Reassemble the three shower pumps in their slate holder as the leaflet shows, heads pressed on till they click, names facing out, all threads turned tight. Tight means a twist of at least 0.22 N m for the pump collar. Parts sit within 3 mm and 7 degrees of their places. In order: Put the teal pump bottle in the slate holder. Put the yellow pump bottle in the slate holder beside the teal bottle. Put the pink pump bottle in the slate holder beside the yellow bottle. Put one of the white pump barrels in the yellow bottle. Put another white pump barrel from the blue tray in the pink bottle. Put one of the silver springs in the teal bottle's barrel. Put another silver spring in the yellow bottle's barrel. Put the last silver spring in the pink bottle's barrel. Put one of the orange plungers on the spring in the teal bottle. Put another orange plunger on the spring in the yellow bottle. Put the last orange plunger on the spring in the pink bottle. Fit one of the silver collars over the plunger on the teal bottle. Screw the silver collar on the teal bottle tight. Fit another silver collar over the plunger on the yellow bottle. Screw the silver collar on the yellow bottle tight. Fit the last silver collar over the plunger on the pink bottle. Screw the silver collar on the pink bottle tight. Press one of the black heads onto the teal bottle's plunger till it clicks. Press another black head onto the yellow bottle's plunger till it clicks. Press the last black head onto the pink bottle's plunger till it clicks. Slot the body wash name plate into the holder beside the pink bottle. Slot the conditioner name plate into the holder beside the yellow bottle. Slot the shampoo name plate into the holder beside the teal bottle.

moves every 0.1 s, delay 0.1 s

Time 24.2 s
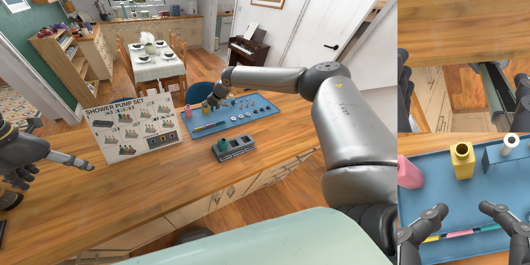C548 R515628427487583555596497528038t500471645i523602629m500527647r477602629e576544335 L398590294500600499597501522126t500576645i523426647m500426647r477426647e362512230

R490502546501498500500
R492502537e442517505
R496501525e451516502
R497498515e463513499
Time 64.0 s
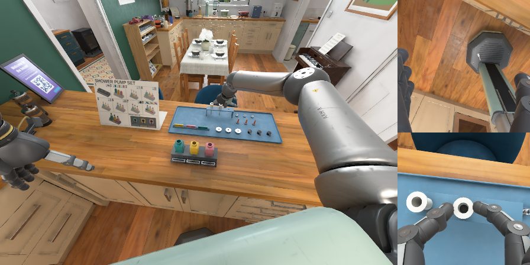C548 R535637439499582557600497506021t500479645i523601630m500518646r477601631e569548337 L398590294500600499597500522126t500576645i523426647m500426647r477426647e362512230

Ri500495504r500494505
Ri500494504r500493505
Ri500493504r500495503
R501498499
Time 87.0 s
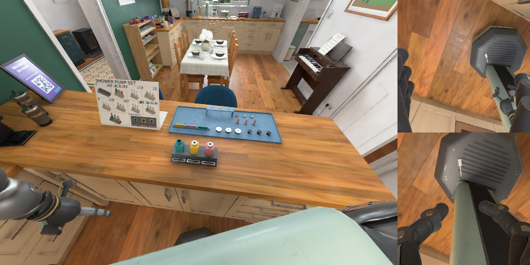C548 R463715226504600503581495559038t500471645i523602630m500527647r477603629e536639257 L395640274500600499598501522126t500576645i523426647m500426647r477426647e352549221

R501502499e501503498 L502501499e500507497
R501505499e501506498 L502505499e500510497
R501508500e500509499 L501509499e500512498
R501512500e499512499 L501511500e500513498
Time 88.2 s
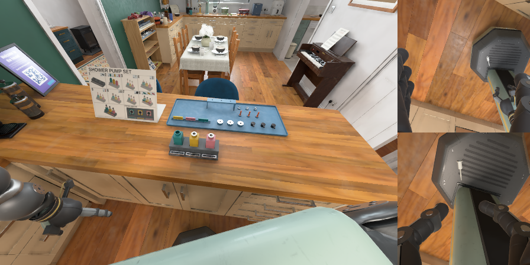C548 R463716226504600503581495559038t500471645i523602630m500527647r477603629e536638258 L395641274500600499598501522126t500576645i523426647m500426647r477426647e352549221

R501522499e499521499 L502521499e500523498
R501521499e499521499 L502520499e500522498
R501521500e499521499 L501520499e500522498
R501521500e499521500 L501521500e500522498
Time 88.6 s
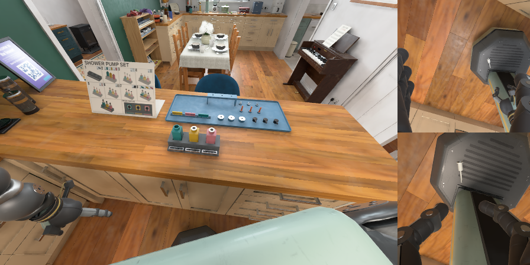C548 R463716226504600503581495559038t500471645i523602630m500527647r477603629e536638258 L395641274500600499598501522126t500576645i523426647m500426647r477426647e352549221

R501520500e499521499 L501519500e500522498
R501520499e499521499 L501520499e500522498
R500520499e500521498 L501520499e500522498
R500521499e499520500 L501521500e500522499
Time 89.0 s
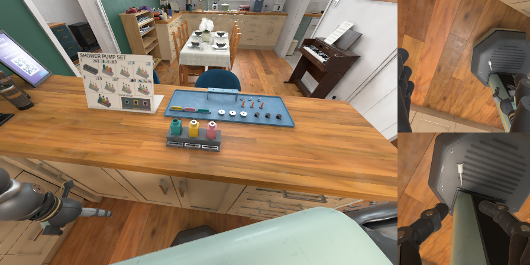C548 R463716226504600503581495559038t500471645i523602630m500527647r477603629e536638258 L395641274500600499598501522126t500576645i523426647m500426647r477426647e352549221

R501521500e499520500 L502520500e500521499
R501520500e499521500 L502519499e500521498
R501521500e499521500 L501520499e500522498
R501520500e499520499 L501520499e500522498
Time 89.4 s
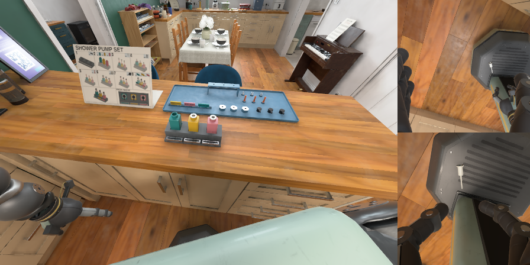C548 R463716226504600503581495559038t500471645i523602630m500527647r477603629e536638258 L395641274500600499598501522126t500576645i523426647m500426647r477426647e352549221

R501520500e499520499 L501520499e500521498
R500519499e499520499 L501519500e500521498
R501519499e499520499 L501518500e500521498
R501519500e500521498 L501519499e500521498
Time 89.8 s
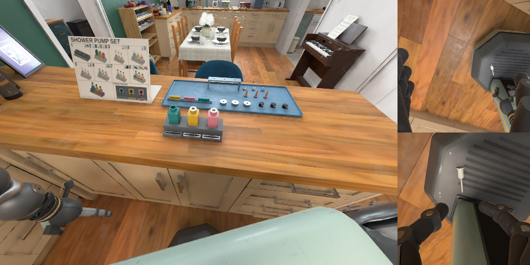C548 R463716226504600503581496559038t500471645i523602630m500527647r477603629e536638258 L395641274500600499598500522126t500576645i523426647m500426647r477426647e352550221

R501520500e500521499 L501520499e500521499
R500520499e499521499 L501520499e500521499
R500521499e499521500 L501520500e500522499
R501522500e499521500 L501520500e500522499
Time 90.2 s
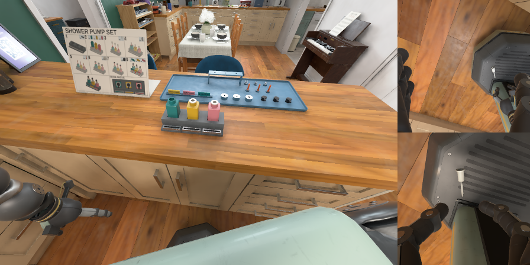C548 R463716226503600503581496559038t500471645i523602630m500527647r477603629e536638258 L395641274500600499598501522126t500576645i523426647m500426647r477426647e352549221

R501521500e499521500 L501521499e500522499
R501521500e499521499 L501521499e500522498
R500520500e499521499 L501520500e500522498
R500521500e499521499 L501520500e500522499
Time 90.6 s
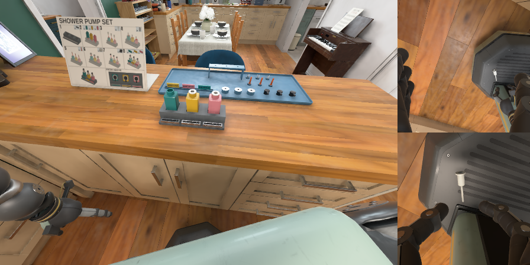C548 R463716226504600503581495559038t500471645i523602630m500527647r477603629e536638258 L395641274500600499598501522126t500576645i523426647m500426647r477426647e351549221

R500520499e500521499 L501519499e500522499
R501520499e500521499 L501520499e500522498
R501521500e499521500 L501521499e500522499
R501522500e499521500 L501521500e500522499
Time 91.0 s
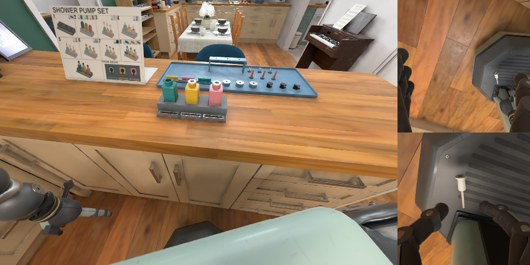C548 R463716226504600503581496559038t500471645i523602630m500527647r477603629e536638258 L395641274500600499598501522126t500576645i523426647m500426647r477426647e351549221

R500520500e499521499 L501519500e500521499
R501520499e499521499 L501520499e500522499
R501519499e500521498 L501519499e500522498
R500517500e501521497 L501517500e500521498
